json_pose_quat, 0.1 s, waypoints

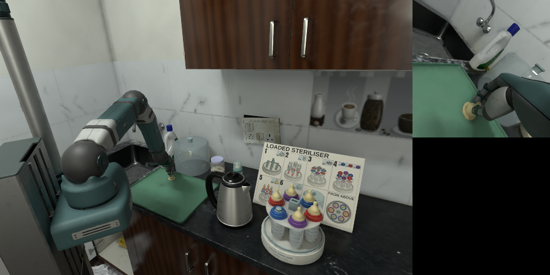R 390 550 43, 9 13 -99, 53 84 16, 5, tips 15 37 125, 24 57 125, 6 56 126. Base. Camera 164 -662 752, 33 86 -38, 92 -38 -7
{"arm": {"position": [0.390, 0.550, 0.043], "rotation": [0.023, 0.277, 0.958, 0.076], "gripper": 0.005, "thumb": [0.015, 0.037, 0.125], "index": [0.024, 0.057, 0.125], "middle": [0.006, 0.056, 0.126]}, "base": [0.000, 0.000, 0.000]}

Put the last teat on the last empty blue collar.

{"arm": {"rotation": [0.023, 0.279, 0.957, 0.075], "gripper": 0.000, "thumb": [0.016, 0.040, 0.124], "index": [0.023, 0.056, 0.125], "middle": [0.006, 0.053, 0.125]}, "base": [0.000, 0.000, 0.001]}
